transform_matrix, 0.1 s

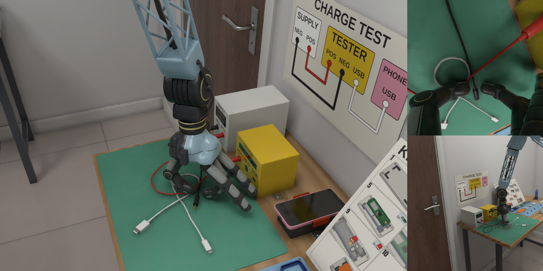R 620 60 6, 3 -17 -98, 83 -54 12, 18, tips 0 -22 155, 30 125 157, 0 20 160, -30 125 157. Camera 480 -601 692, 18 78 -60, 97 -22 0
matrix: 0.554 0.832 0.032 0.620 0.823 -0.541 -0.170 0.060 -0.124 0.121 -0.985 0.006; gripper: 0.018; thumb: 0.000 -0.022 0.155; index: 0.030 0.125 0.157; middle: 0.000 0.020 0.160; ring: -0.030 0.125 0.157

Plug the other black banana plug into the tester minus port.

matrix: 0.555 0.831 0.041 0.621 0.823 -0.541 -0.174 0.058 -0.122 0.130 -0.984 0.002; gripper: 0.022; thumb: 0.000 -0.025 0.160; index: 0.030 0.124 0.157; ring: -0.030 0.125 0.156
